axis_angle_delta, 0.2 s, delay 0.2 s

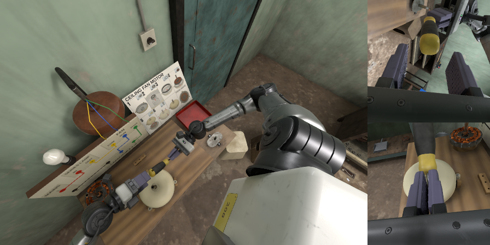R 309 -135 1038, 23 95 -19, 97 -23 0, 5. L 340 5 1095, -20 -86 -46, -10 -45 89, 55. Base. Camera 193 -52 1674, 23 -37 -90, -85 -53 0

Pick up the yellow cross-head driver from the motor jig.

right position: -0.4 0.3 0.5; rotation: 0.87 -0.25 0.43 1.2; gripper: 0.0
left position: 0.0 0.0 0.0
base: 0.0 0.0 0.0
